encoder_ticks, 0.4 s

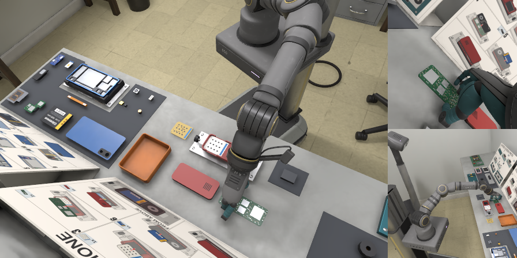R joints 109 -66 118 60 55 43 1, 542 406 -1, 0 0 -100, 94 34 0, 30, tips 13 9 91, 13 69 92, 5 36 62. Torso joints 468. Base. Camera 696 548 626, -28 -48 -83, -79 61 -9
3286,1295,3392,2729,2671,2540,2057,30,13,9,91,13,69,92,5,36,62,468,0,0,2048

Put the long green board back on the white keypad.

3287,1294,3392,2728,2671,2540,2058,20,13,16,91,14,60,91,5,36,62,468,0,0,2048
